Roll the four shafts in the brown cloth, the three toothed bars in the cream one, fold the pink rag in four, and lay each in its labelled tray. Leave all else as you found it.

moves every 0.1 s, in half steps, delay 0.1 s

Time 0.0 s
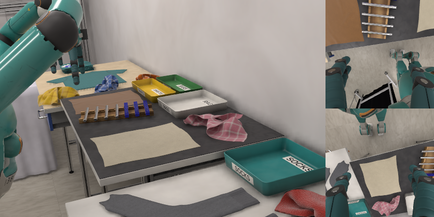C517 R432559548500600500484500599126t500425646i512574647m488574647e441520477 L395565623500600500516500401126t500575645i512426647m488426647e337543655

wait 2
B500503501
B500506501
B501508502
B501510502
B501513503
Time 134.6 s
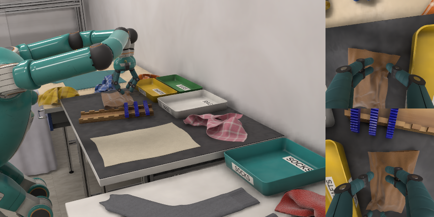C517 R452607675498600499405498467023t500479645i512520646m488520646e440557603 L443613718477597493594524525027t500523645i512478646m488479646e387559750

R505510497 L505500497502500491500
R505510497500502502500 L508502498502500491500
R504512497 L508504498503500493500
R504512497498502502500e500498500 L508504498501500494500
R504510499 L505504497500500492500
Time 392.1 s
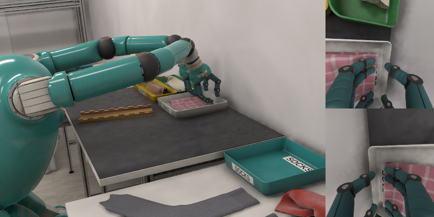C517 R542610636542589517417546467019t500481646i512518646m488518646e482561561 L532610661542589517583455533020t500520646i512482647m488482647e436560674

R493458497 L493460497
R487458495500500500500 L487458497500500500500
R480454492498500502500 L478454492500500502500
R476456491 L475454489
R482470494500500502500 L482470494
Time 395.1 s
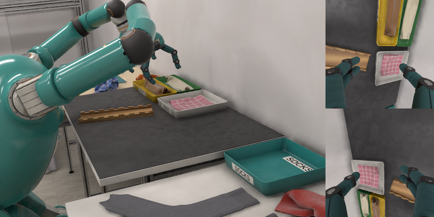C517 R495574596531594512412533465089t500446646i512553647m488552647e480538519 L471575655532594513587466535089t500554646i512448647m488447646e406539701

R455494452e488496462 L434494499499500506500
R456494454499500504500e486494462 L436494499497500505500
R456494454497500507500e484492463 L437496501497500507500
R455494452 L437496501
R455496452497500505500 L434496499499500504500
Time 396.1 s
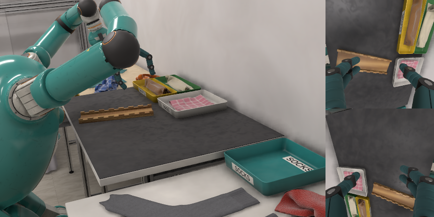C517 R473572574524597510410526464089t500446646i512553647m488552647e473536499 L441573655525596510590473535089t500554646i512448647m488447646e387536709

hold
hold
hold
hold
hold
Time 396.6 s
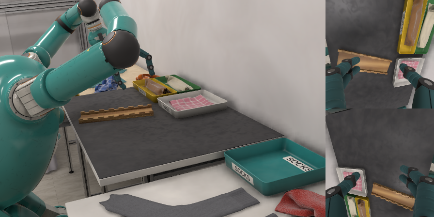C517 R473572574524597509410525464089t500446646i512553647m488552647e473536498 L441573655524596510590474535089t500554646i512448647m488447646e387536709

hold
hold
hold
hold
hold
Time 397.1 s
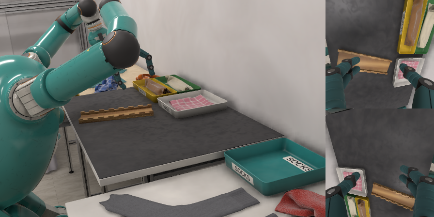C517 R473572574523597509410525464089t500446646i512553647m488552647e473536498 L441573655524597510590474535089t500554646i512448647m488447646e387536709

done
